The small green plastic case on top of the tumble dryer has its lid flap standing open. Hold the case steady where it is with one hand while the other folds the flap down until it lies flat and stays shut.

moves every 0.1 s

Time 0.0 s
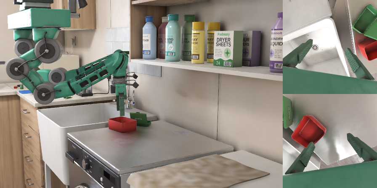C509 R473593682503600504519503402104e385565671 L473593765508600499492500400104e378557771

hold
R500500501 L500500500500502500500
R500500502500500499500 L500501500499505500500
R501500504501500497500 L499501500499510501500
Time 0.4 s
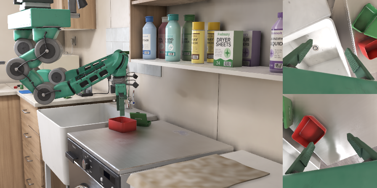C509 R473593682503600504519503402104e385566671 L473593765508600499489500401104e378557772

R501500506502499495500 L499501501498514501500
R502499507502499494500 L499501501498517501500
R503499509502499492500 L499501501498518501500
R503500510502499492500 L499501500497518501500
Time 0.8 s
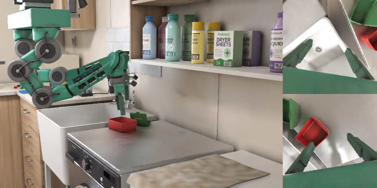C509 R474592686513599506521504402104e383570671 L472593766505600495465497406104e378555772

R503500511502499491500 L499501500497518500500
R502499512503499491500 L499502501497518500500
R502499512503499491500 L499501501497518500500
R503499511502499491500 L499501501497518500500
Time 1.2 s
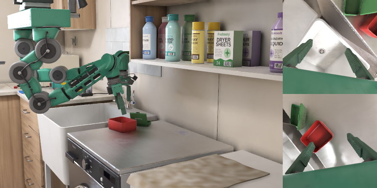C509 R475592690524597510522504403104e379576670 L472594765502599489443493418104e379554773

R503498511502499491500 L499500502497518499500
R503499512502499491500 L499500504497518499500
R502499513503499491500 L499500505497517499500
R502499514503499490500 L499500507497517499500
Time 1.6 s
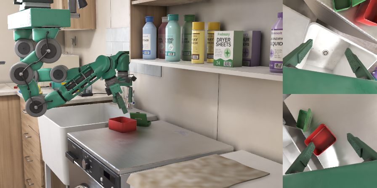C509 R477591693536592512524504403104e374580668 L472595764500599485424490435104e379553774

R502498514503499490500 L500499508496517498500
R503499514503499491500 L500498509496518498500
R503499515503499491500 L500498511496517498500
R502499516502499491500 L500497512496517497500
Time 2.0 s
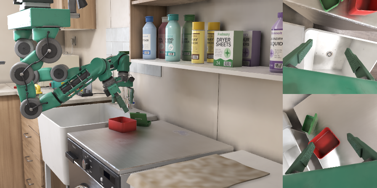C509 R478591697547587515526503403104e369582665 L471596763497598480410489457104e380551775

R500501504501500500500 L500499505501499500500 B500500500
R499502500500500504500
B500500500
L500498507502491501500
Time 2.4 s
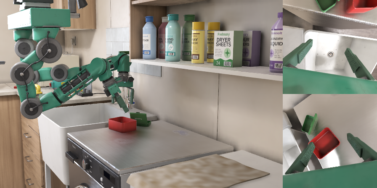C509 R478591697546588515526503403104e369582666 L471596763497598479409489460104e380551775

hold
L499500503500501500500
L501501499
L502503498
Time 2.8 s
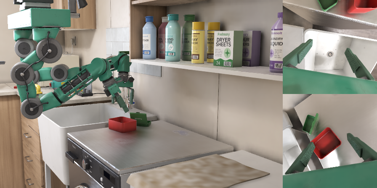C509 R478591698546588516526503404104e369582666 L471596763497598479410488459104e380551775

L504504497
L503503495
hold
hold
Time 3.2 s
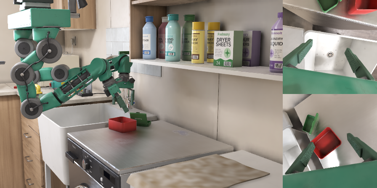C509 R478591698546588516526504404104e369582666 L472598762497598480410488459104e381552774

hold
R500500501500501499500 L502503497499503500500
R501501502500501498500 L503507493499507499500
R502503504501501496500 L506512488498513498500
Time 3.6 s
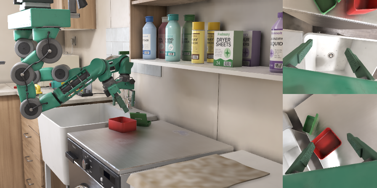C509 R478591698547587515525503403104e369582665 L473599760496598479407489464104e382552774

R502504505501501493500 L508515485497517498500
R502504507501502491500 L510516484496519498500
R503504507501502490500 L511515486495519497500
R504505508502502490500 L513513487495519497500
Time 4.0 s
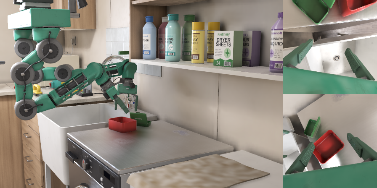C509 R479593700556581515523502403104e363582661 L476605755493597475401490486104e386551773

R503505508502502490500 L513512488495519497500
R503504508502502490500 L514508488496518496500
R503504508502502490500 L514508489495518496500
R503505507501502491500e492497490 L514506489495518496500e517498498
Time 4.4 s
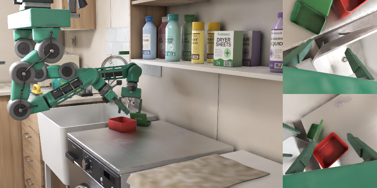C509 R480595704568572515520501402104e357581655 L482609749490595471401494516104e393548772

R503504506501501492500 L514504490495517496500
R502503505501501494500 L512502492496515496500
R501501503501501495500 L509500495497511497500
L505500498
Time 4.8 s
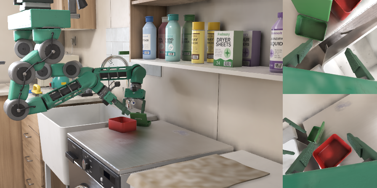C509 R481596706574566514519500402104e356580651 L486610747488594468406500534104e399546771

Re498498498 Le501505500
L500500499500500500500
hold
R500500501
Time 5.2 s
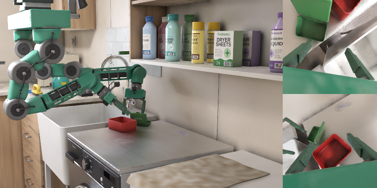C509 R481596705574566514519500402104e355580651 L486610746488594468406500534104e399547771

hold
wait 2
B500499500
B504491500
B511478501
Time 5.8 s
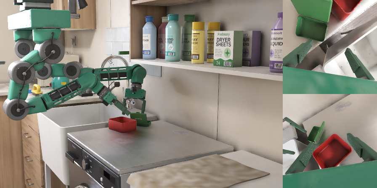C509 R481596705574566514519500402104e356580650 L487610746488594468406500534104e400547770

B517465501
B518461500
B514468500
L499501501 B508482500
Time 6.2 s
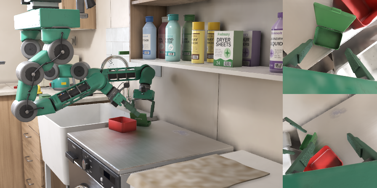C509 R495596696574566514519500402104e369580641 L500610736488594468406500534104e413547761

hold
hold
hold
hold
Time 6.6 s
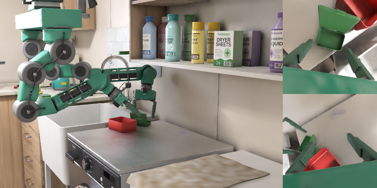C509 R496596696574566514519500402104e370580640 L501610736488594468406500534104e414547761

hold
R501505501 L500505499
R502510503 L500511498
R503515504 L500516498
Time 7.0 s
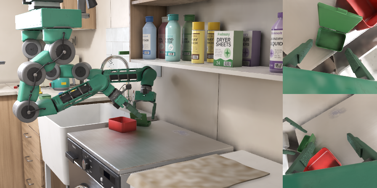C509 R496598696574566514519500402104e370580640 L501612736488594468406500534104e414548761

R504515505 L500517499
R504516504500499500500 L501516500
R503513504 L500515500
R501508502 L500509500
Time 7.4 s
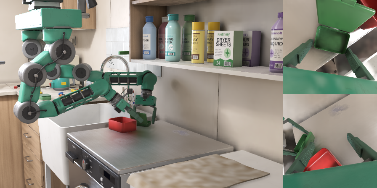C509 R497604698574566515519500402104e371581641 L501619736488594468406500534104e415549760

R501503501
hold
R500500500 L500500501500500500488
hold
hold
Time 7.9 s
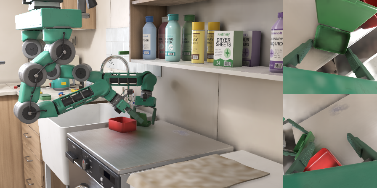C509 R497604698574566515520500402104e371581640 L501619736488594468406500534104e415550761

hold
hold
hold
L500500500500500500495
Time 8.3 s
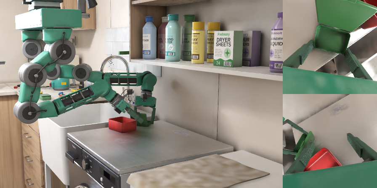C509 R497604698574566515520500402104e371581640 L501619736488594468406500534095e415550761

hold
hold
hold
R502497505
R503494510
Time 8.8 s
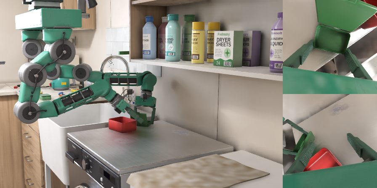C509 R498604698574566515519500402104e372582641 L501619736488594468406500534094e415550761

R506490515
R506490518
R507492520
R508496521
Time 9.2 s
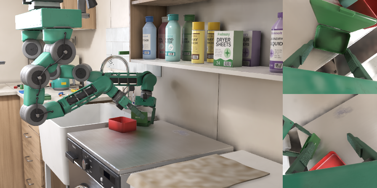C509 R500601705574566515520500402104e379585642 L501619736488594468406500534094e415550761

R508501520
R507503520
R507507518
R506510517
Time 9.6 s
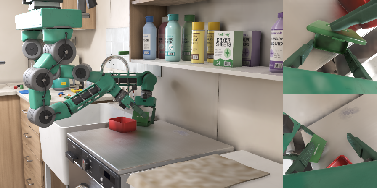C509 R503601712574566515519500402104e386587645 L501619736488594468406500534094e415550761

R506513514
R505514512
R504514509
R502513507
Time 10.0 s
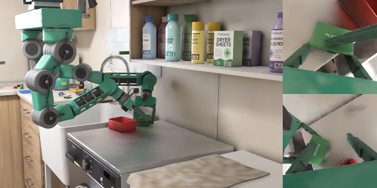C509 R505606717574565515519501402103e390589647 L501619736488594468406500534094e415550761

R501515506
R501518504 L499500497500500500500
R500520503
R499520501
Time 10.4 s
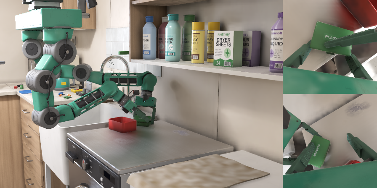C509 R506608719575564517520503402102e390589647 L501620737489594468406500534095e415550761

R499518499 L499497496
R498519499
hold
R498517498
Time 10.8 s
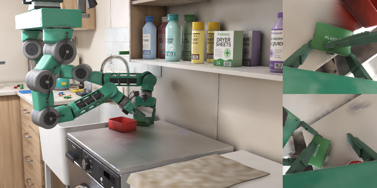C509 R506609720575563518520504402102e389589647 L501620737489594468406500533095e414550761

R498516498
hold
hold
hold
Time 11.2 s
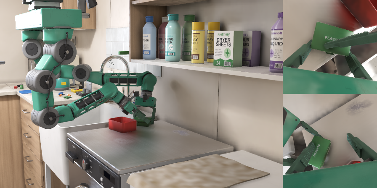C509 R506610720575563518520504402103e389589647 L501620737489594468406500533095e414550761

hold
hold
hold
R498515498
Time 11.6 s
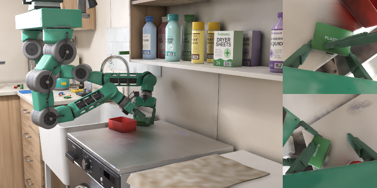C509 R506610720575563518520504402103e389589647 L501620737489594468406500533095e414550761

R498517498494500503500
R498518498
R498520497493500503500
R498522497
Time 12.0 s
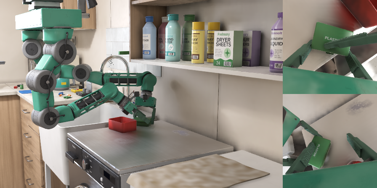C509 R506610720575564517520503402102e390589647 L501620737489594468406500533095e414550761

R498524497493500503500 L499497496
R498525497492501504500
R498526497
hold
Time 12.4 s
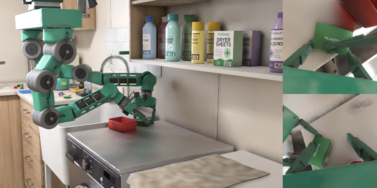C509 R506611720575564517520503402102e390589647 L501620737489594468406500533095e414550761

R499499499500500500500 L499500500500500500500
hold
hold
hold
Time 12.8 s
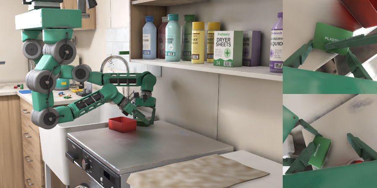C509 R506611720575564518520504402104e390590647 L501620737489594468406500533094e414551761

hold
hold
R500494497 L500501500500500500510
R499488493
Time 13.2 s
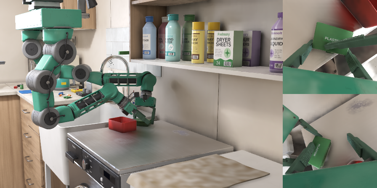C509 R506611720575564517520503402104e390589647 L501620737489594468406500533094e414550761

R498483486
R496481480
R494479475
R493479471
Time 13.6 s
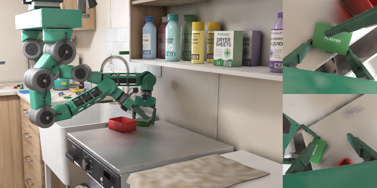C509 R504603713575564517520503402104e386587645 L501619737489594468406500533103e414550761

R492481470
R492481469 L500501499
R492480470 L499497499
R492480470 L499491499
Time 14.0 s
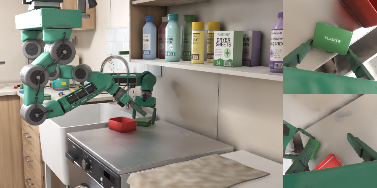C509 R501595701575564517520503402104e376584644 L501619737489594468406500533104e414551761

R493483475 L498481501
R494487479 L496475502
R497493488 L484476506
L471480510
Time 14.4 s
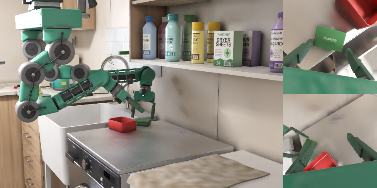C509 R499590693575564517520503402104e370581645 L500612737489594468406501533104e411550761

R499500500 L459485513
L455486513
L452486510
L451486508
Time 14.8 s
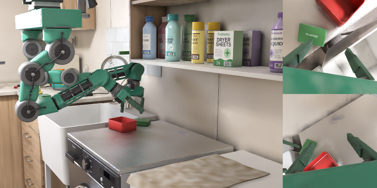C509 R498590693575564517520503402104e370581645 L482605742490594468406501533104e395557763

L457487505
L465489504
L480494502
L492498501
